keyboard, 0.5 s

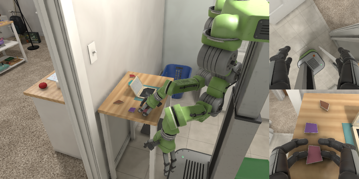R 18 792 920, -62 77 17, 27 0 96, 23, tips 18 -21 130, 18 17 129, -18 25 130, -18 -24 130. L 80 718 517, -20 98 4, -53 -14 84, 126, tips 18 74 147, 18 -74 147, -18 -74 147, -18 74 147. Base. Camera 1644, -2 57 82, 100 3 0

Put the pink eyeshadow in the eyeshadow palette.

R> d1 r11 x2
